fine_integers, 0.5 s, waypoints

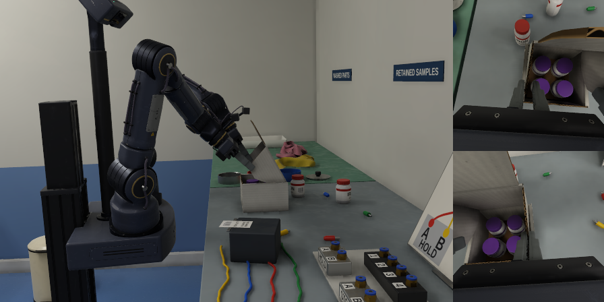R 429 -69 151, 71 -10 -69, -14 -99 0, 2. L 449 63 154, 52 -7 -85, -13 -99 0, 14. Base. Camera 142 -1490 429, 14 98 -15, 99 -15 -4
42887,-6913,15077,28362,-2065,12050,169,44908,6329,15389,29792,-1930,8502,1370,0,0,0

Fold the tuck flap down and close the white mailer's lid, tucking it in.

42903,-6910,15049,28362,-2073,12056,3,43730,7006,17421,29768,-1923,8554,1370,3,0,1
